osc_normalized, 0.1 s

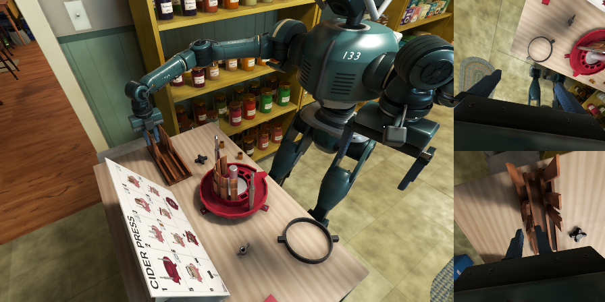R 575 -413 874, 0 0 -100, -98 18 0, 25. L 401 269 1096, -1 0 -100, 0 -100 0, 110. Base. Camera 828 327 1438, -49 -57 -66, -74 67 -4

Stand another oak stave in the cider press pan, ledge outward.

[0.000, 0.000, 0.000, 0.000, 0.000, 0.000, 0.54, 0.000, 0.000, 0.000, 0.000, 0.000, 0.000, -1.00, 0.000, 0.000, 0.000]
